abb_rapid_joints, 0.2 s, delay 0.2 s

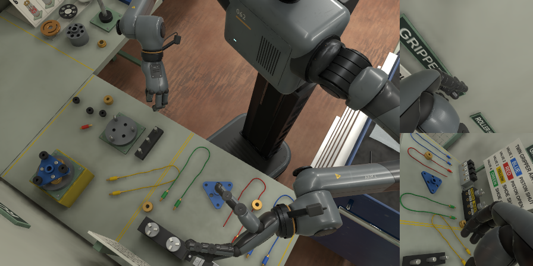R joints -5 62 -4 135 -111 63 144, 389 -151 1101, 29 -11 -95, 34 94 0, 52, tips 17 11 124, 26 79 125, 6 80 125, -13 40 67. L joints -29 77 30 136 75 -9 114, 530 282 1392, 42 -90 14, -90 -38 20, 96, tips 17 13 122, 29 -106 123, 6 -107 125, -18 -107 121. Torso joints 816. Camera 598 357 2023, -24 -32 -92, -78 62 -1
T_ROB_R: MoveAbsJ [-4.6,62.5,-4.4,135.2,-111.0,62.7,144.0], vmax, fine, tool0;
T_ROB_R: g_MoveTo 51.8;
T_ROB_R: Set_thumb [17.1,10.9,124.0];
T_ROB_R: Set_index [26.5,78.9,124.9];
T_ROB_R: Set_middle [5.6,79.5,124.7];
T_ROB_R: Set_ring [-13.1,40.4,66.6];
T_ROB_L: MoveAbsJ [-28.6,76.6,29.8,135.6,74.9,-9.3,113.7], vmax, fine, tool0;
T_ROB_L: g_MoveTo 96.0;
T_ROB_L: Set_thumb [16.8,12.6,122.0];
T_ROB_L: Set_index [29.1,-106.0,123.5];
T_ROB_L: Set_middle [5.6,-106.9,124.6];
T_ROB_L: Set_ring [-18.0,-107.0,121.0];
Set_torso [815.8];

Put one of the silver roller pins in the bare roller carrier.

T_ROB_R: MoveAbsJ [-6.7,58.1,-13.2,128.4,-118.1,55.2,138.1], vmax, fine, tool0;
T_ROB_R: g_MoveTo 27.8;
T_ROB_R: Set_thumb [17.1,23.3,124.0];
T_ROB_R: Set_index [25.3,67.8,124.9];
T_ROB_R: Set_middle [5.6,68.0,124.7];
T_ROB_R: Set_ring [-13.0,40.4,66.5];
T_ROB_L: MoveAbsJ [-28.6,76.6,29.8,135.5,74.9,-9.3,113.7], vmax, fine, tool0;
